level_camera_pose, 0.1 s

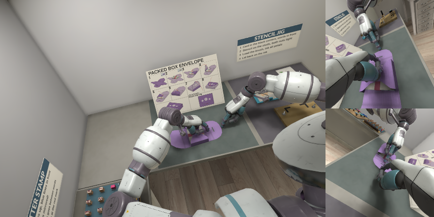R 214 975 783, 2 100 0, -98 1 -18, 0, tips 45 96 117, 40 137 150, 7 50 80. L -19 974 713, -5 100 -1, -84 -4 -54, 0, tips 44 -96 117, 40 -137 149, 8 -50 81. Base. Camera 991, -14 71 69, 98 20 0
R554744446502600500402501482000t500500500i500500500m500500500 L495744428495600499416496446000t500500500i500500500m500500500 B500500500

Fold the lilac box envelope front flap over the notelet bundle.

R552745446493600498402493482000m500499500 L495745428493600498416493446000i500502501
